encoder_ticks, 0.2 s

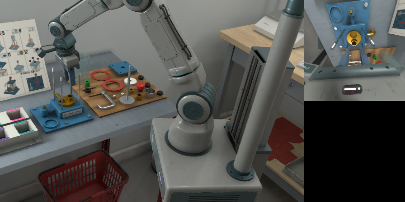R joints 26 31 -8 100 -3 54 -59, 471 -288 996, -12 -6 -99, 47 -88 0, 32. Torso joints 555. Base. Camera 406 967 1750, -17 -82 -55, -99 13 12
2340,2396,1952,3184,2010,2660,1378,32,555,0,0,2048

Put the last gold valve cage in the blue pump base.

2343,2346,1950,3156,2006,2738,1368,32,555,0,0,2048
